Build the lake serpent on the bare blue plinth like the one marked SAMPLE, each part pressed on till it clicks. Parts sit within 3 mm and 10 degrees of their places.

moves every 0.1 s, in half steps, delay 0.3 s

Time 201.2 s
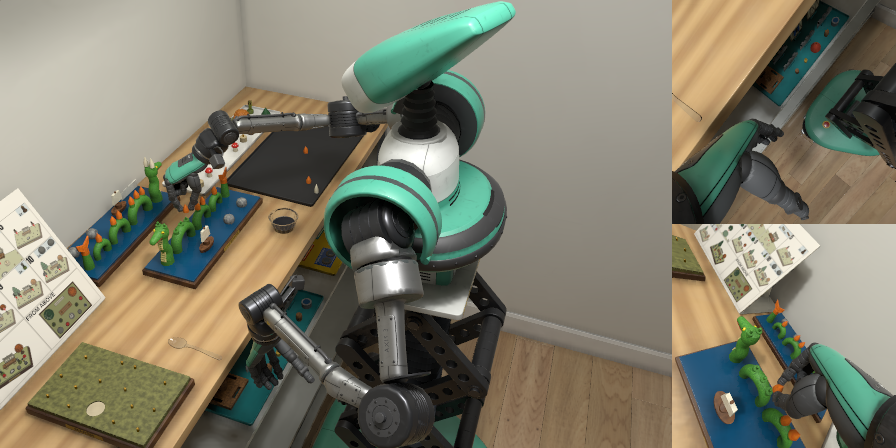C538 R412730559497600499401497484003t515533625i516557626m506545565r490542558l478541552e510698607 L480766460553578468560438449096t515512623i521394624m504394625r487393622l472396602e524712401

R500504500501500496500
R497510500504500493500
R497516500506500491500
R500520500
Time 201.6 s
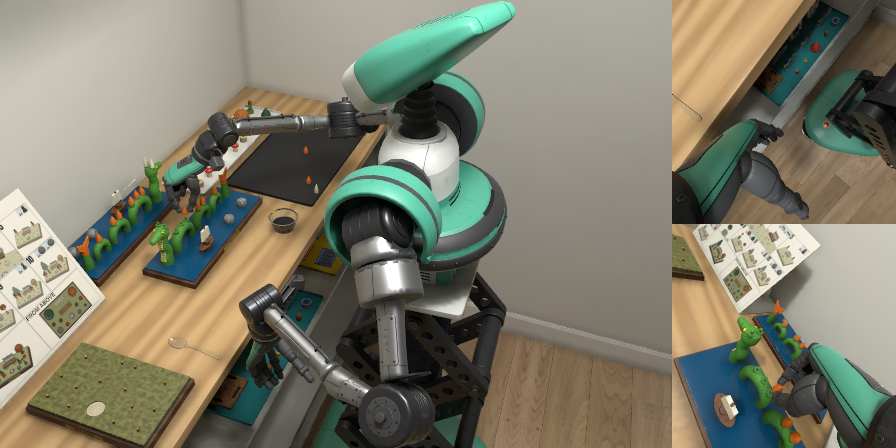C538 R412730559496600499401496484003t515533625i516557626m506545565r490542557l478541552e510698607 L480766460553578469560438449096t515512623i521394624m504394625r487393622l472396602e524712401

R500520500500500497500
R501518501
R500512500
R500512500
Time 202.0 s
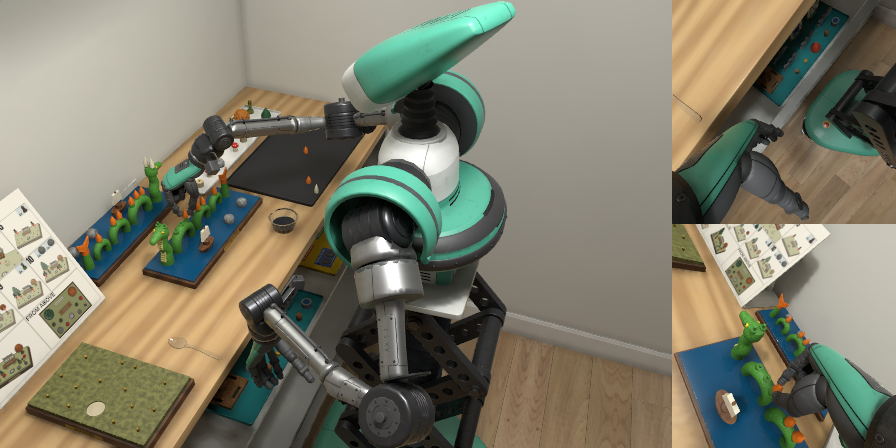C538 R412733559501600502401502484003t515533625i516557626m506545565r490542557l478541552e508698605 L480766460554578469560438449096t515512623i521394624m504394625r487393622l472396602e524712401

R500512500
R501512501501500499500
hold
hold
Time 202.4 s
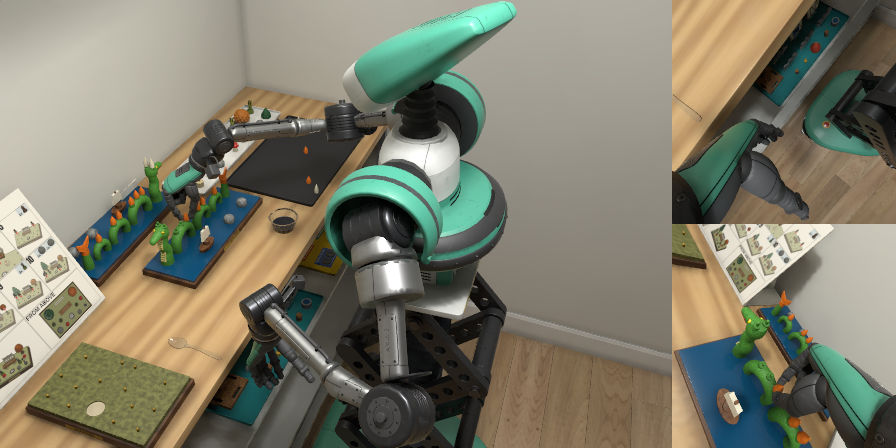C538 R412735559501600501401502484003t515533625i516556626m506545565r490542557l478541552e508699605 L480766460553578469560439449096t515512623i521394624m504394625r487393622l472396602e524712401

R500502500
R500494500
R499494501
R500494500
hold
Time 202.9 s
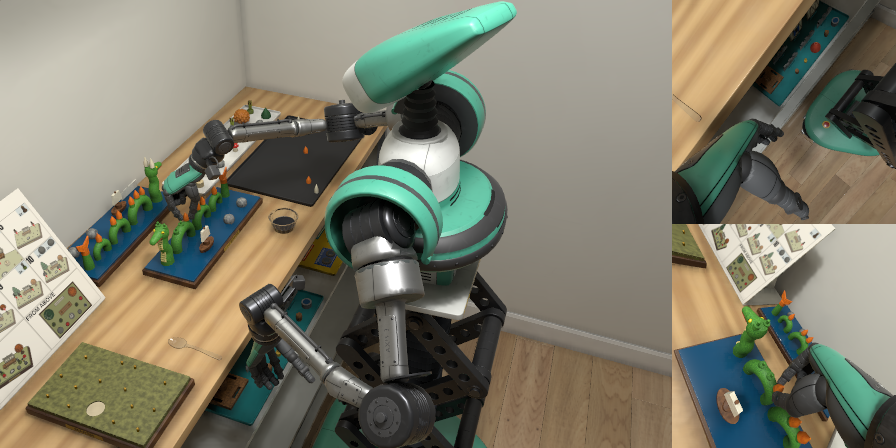C538 R412735559502600502401502484003t515533625i516556626m506545565r490542557l478541552e508699605 L480766460553578469560439449096t515512623i521394624m504394625r487393622l472396602e524712401

hold
hold
R500500500t501505499i501495499
R500502500t500501500i500501500
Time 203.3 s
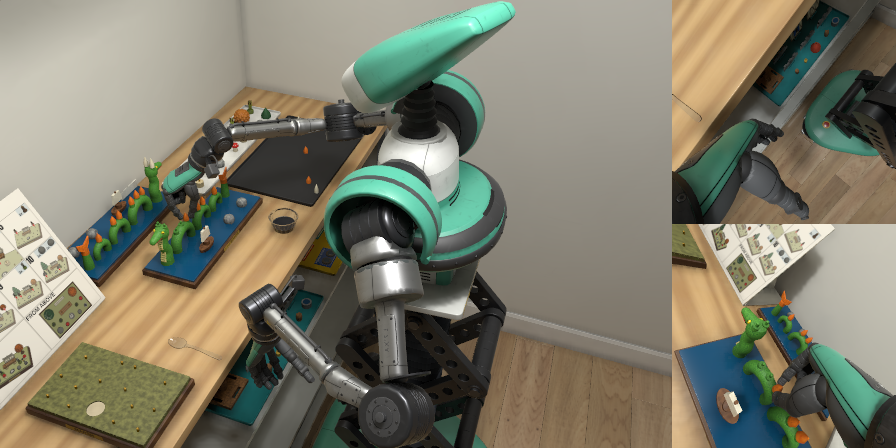C538 R412735559502600502401502484003t515533625i516557626m506545565r490542557l478541552e508698605 L480766460554578469560438449096t515512623i521394624m504394625r487393622l472396602e524712401

Rt500499500
Rt500499500i500502500
Rt500498500
Rt500497500i499503500
Rt500496499i499506499m500500502r500500502l500499502
R500498500t500499499i499505499m500501504r500500504l500500503
R500490500t500501499m500499506r500499503l500499504
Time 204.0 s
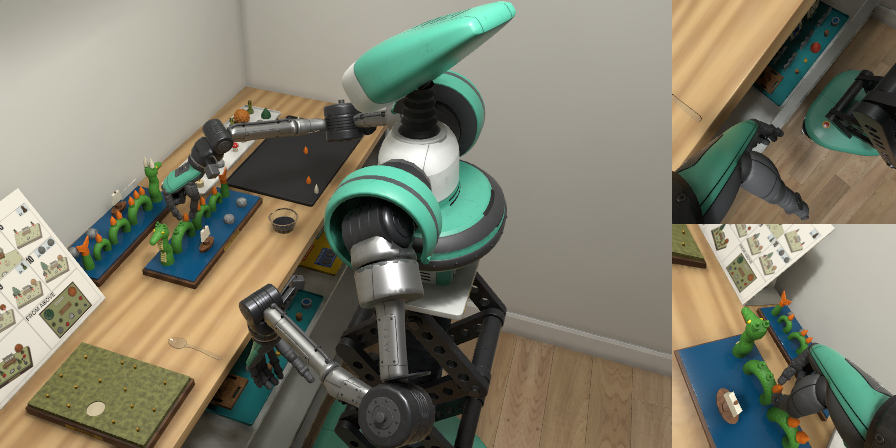C538 R412735559502600502401502484007t515530626i516559626m506545565r490542557l478541552e508698605 L480766460554578469560438449096t515512623i521394624m504394625r487393622l472396602e524712401

R503478503t500502500i500501500m500500504r500499502
R507464507r500500502
R517456517500498500500t500501500m500500502r500500502l500500502
R537460534499492501500i500499500r500500502
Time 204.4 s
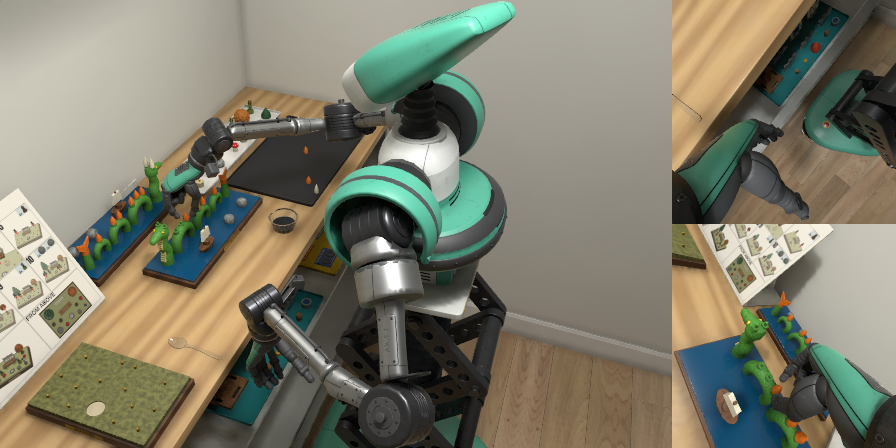C538 R412734559502600502401502484011t515528624i515564625m507544570r490542561l478540556e508698605 L480766460554578469560438449096t515512623i521394624m504394625r487393622l472396602e524712401

R558474552499488501500t500497500i500503500r500500502
R575490569499486501500m500500501r500500502l501500501
R587504580499482501500m500500501e598494572
R592514583499482501500r500499501
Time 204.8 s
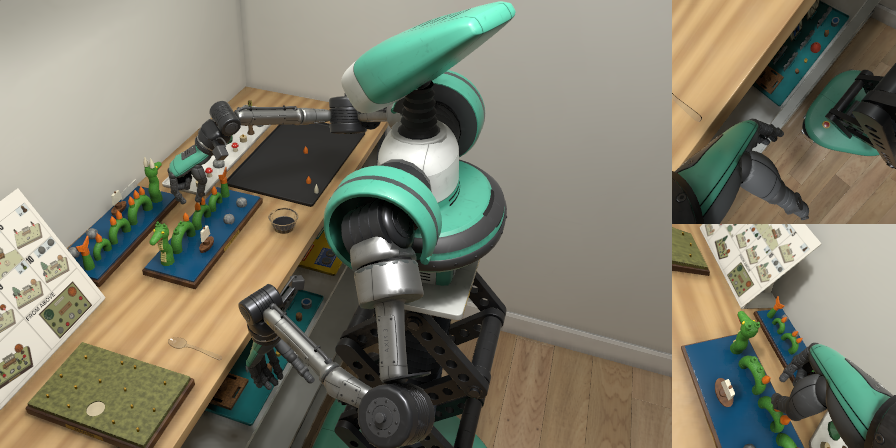C538 R417725564501600502402501480010t515530625i515564625m507544572r490542563l478540558e511696609 L480766460554578469560438449096t515512623i521394624m504394625r487393622l472396602e524712401

R592518583499482501500m500499501r500499501l500499501
R592522583499482501500
R591524581499482501500r500499501
R591528581497482500500
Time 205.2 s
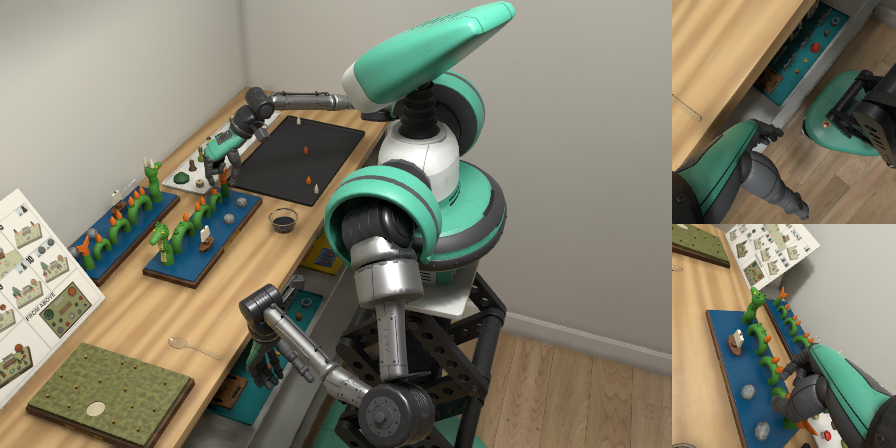C538 R436727581499600501405499469014t515527625i515567625m507544573r490541565l479540559e531695624 L480766460554578469560438449096t515512623i521394624m504394625r487393622l472396602e524712401

R591530581497482500500
R588534581499482501500
R588538581499482501500
R587540580497482500500
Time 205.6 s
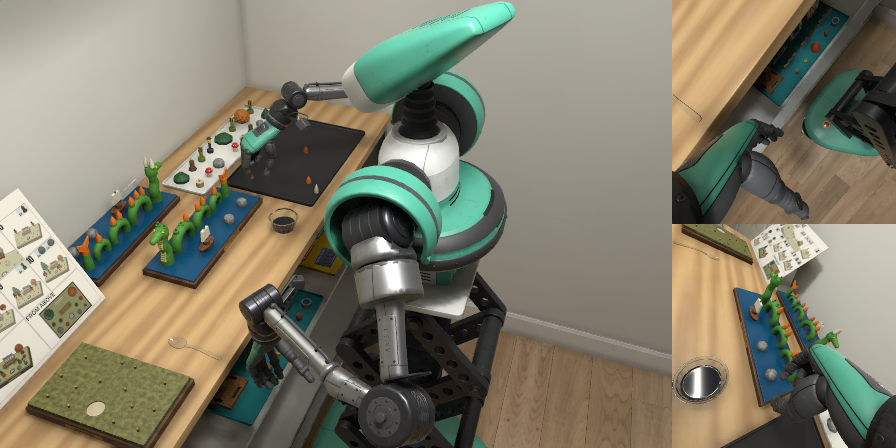C538 R456732599497600499410497456014t515527625i515567625m507544574r490540566l478539559e556689632 L480766460554578469560438449096t515512623i521394624m504394625r487393622l472396602e524712401

R580540576497484500500
R565540562497488500500
R550538546499490501500
R530530527
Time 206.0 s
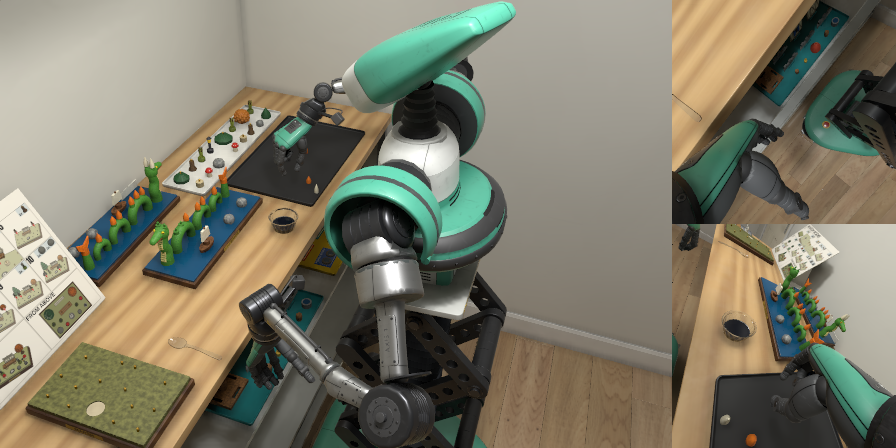C538 R475740616496600498417495445014t515526625i515567625m507544574r490540566l478539559e575675633 L480766460554578469560439449096t515512623i521394624m504394625r487393622l472396602e524712401

R514520514500496500500
R504510504
hold
hold
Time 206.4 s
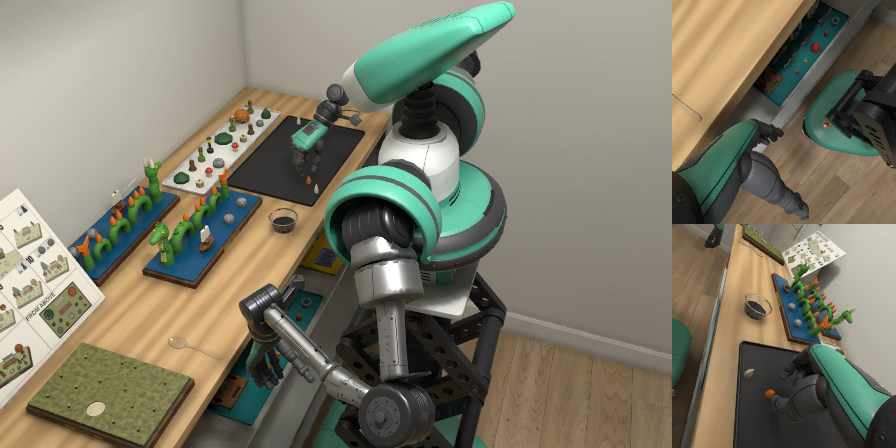C538 R484747625495600496420494440014t515526625i515567625m507544574r490540566l478539559e580668632 L480766460554578469560438449096t515512623i521394624m504394625r487393622l472396602e524712401

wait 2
R500504500
R500512500501500499500
R500520500
R500524500
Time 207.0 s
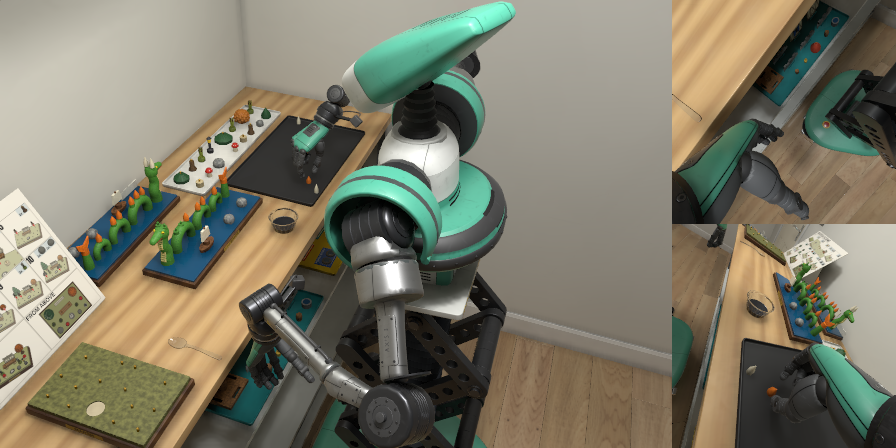C538 R484748625495600496421494439014t515526625i515567625m507544574r490540566l478539559e580669632 L480766460553578469560439449096t515512623i521394624m504394625r487393622l472396602e524712401

R500520503
R499512501
R500504500
hold
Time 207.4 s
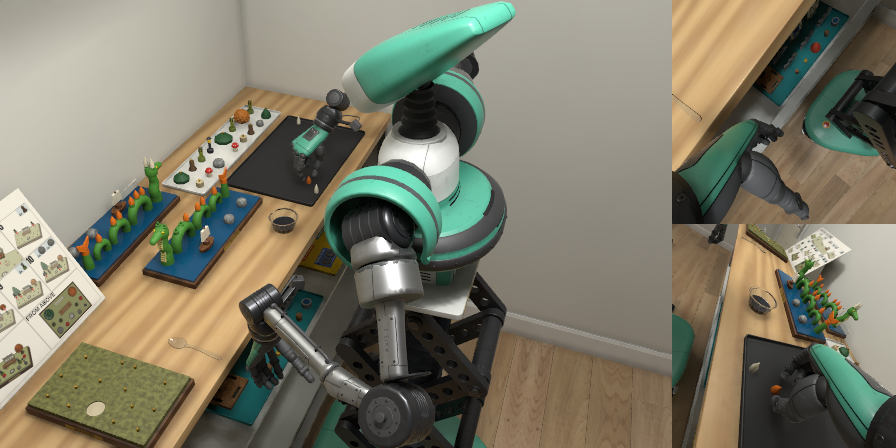C538 R484752625496600497421495439014t515526625i515567625m507544574r490540566l478539559e579671632 L480766460553578469560439449096t515512623i521394624m504394625r487393622l472396602e524712401

Rt500504500i500498500
Rt500506500i500496500
Ri500496500
R499502499499500499500t500506499i500495500
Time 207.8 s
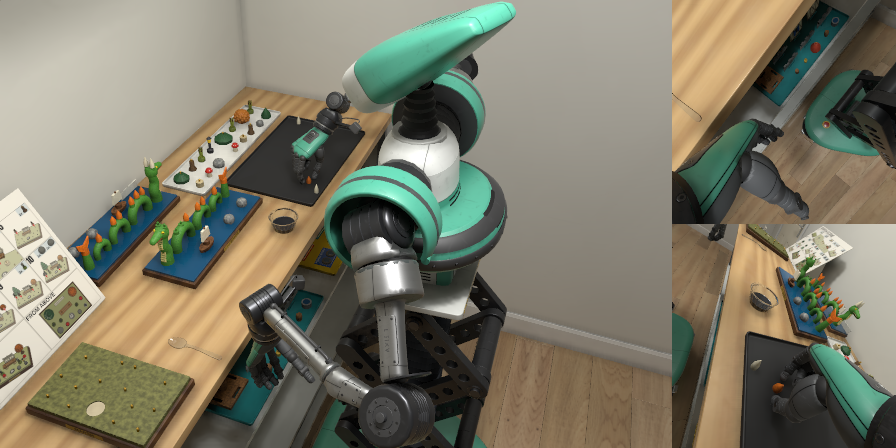C538 R484753625496600497421495439014t515526625i515567625m507544574r490540566l478539559e578672632 L480766460553578469560439449096t515512623i521394624m504394625r487393622l472396602e524712401

Rt500506499i500495500
Rt500505500i500495500
Ri501495500
Rt500502499i500496499
